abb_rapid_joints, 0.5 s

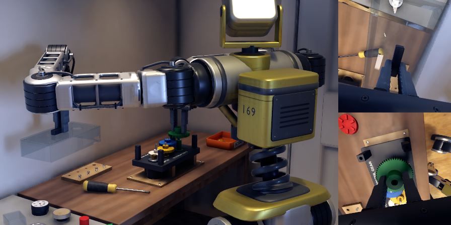R joints 88 22 -92 93 -92 87 -43, 442 -46 138, 0 0 -100, -90 -43 0, 29. L joints 84 70 -75 101 -90 100 -29, 425 367 204, 0 0 -100, 87 50 0, 13. Torso joints 378. Base. Camera -969 861 600, 83 -51 -24, -52 -85 0
T_ROB_R: MoveAbsJ [88.1,21.6,-92.3,93.4,-92.0,87.3,-43.4], vmax, fine, tool0;
T_ROB_R: g_MoveTo 28.7;
T_ROB_L: MoveAbsJ [83.9,69.9,-74.7,100.9,-90.2,99.8,-29.4], vmax, fine, tool0;
T_ROB_L: g_MoveTo 13.4;
Set_torso [378.0];
Set_base [0.0,0.0,0.0];

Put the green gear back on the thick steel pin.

T_ROB_R: MoveAbsJ [87.3,21.5,-92.8,93.3,-92.7,86.5,-43.5], vmax, fine, tool0;
T_ROB_R: g_MoveTo 18.7;
T_ROB_L: MoveAbsJ [84.0,69.9,-74.7,101.0,-90.1,99.9,-29.4], vmax, fine, tool0;
T_ROB_L: g_MoveTo 0.0;
Set_base [0.0,0.1,0.0];
